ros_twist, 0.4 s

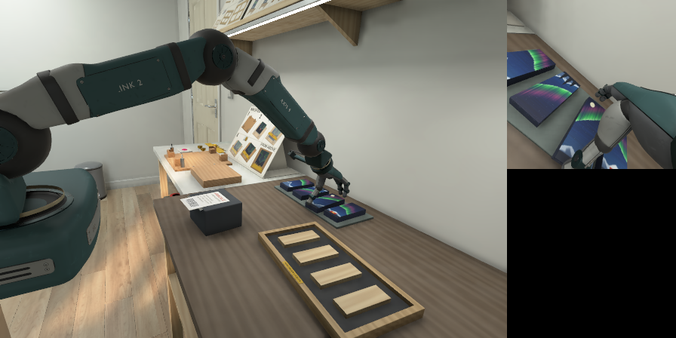R 788 135 30, 2 8 -100, 100 6 3, 96, tips 17 -25 116, 21 119 116, 4 120 117. Base. Camera 206 -468 381, 44 85 -30, 89 -45 3

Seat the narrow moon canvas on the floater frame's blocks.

twist: {linear: {x: -0.013, y: -0.009, z: -0.045}, angular: {x: -0.01, y: -0.01, z: 0.00}}
gripper: {position: 0.096}
thumb: {thumb_x: -0.001, thumb_y: -0.001, thumb_z: 0.001}
index: {index_x: 0.000, index_y: 0.000, index_z: 0.000}
middle: {middle_x: 0.000, middle_y: 0.000, middle_z: 0.000}
cmd_vel: {linear: {x: 0.000, y: 0.000}, angular: {z: 0.000}}
